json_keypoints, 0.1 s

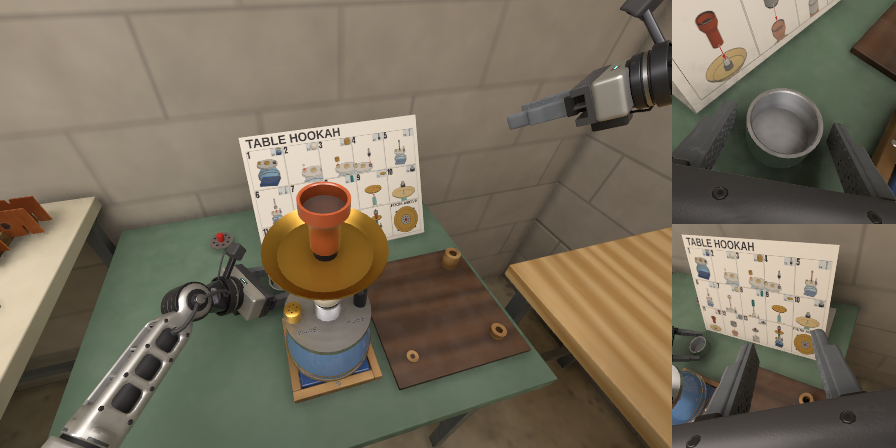R 571 -289 369, 58 58 -57, 71 -70 0, 46. L 515 119 18, 60 -58 -55, -70 -71 0, 79. Base. Head 0 43. Camera 123 0 561, 73 0 -68, 0 -100 0
{"right": {"points": [501.5, -358.7, 437.4, 547.5, -265.5, 368.9, 594.4, -312.1, 368.9]}, "left": {"points": [443.6, 189.4, 84.4, 480.3, 83.9, 18.3, 549.7, 154.5, 18.2]}, "base": [0.0, 0.0, 0.000], "head": [-0.001, 0.752]}

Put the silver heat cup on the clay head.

{"right": {"points": [501.5, -358.8, 437.4, 547.5, -265.6, 368.9, 594.4, -312.2, 368.9]}, "left": {"points": [445.5, 188.5, 82.2, 482.3, 83.1, 15.9, 551.5, 153.8, 15.9]}, "base": [-0.2, 0.0, 0.000], "head": [-0.003, 0.751]}
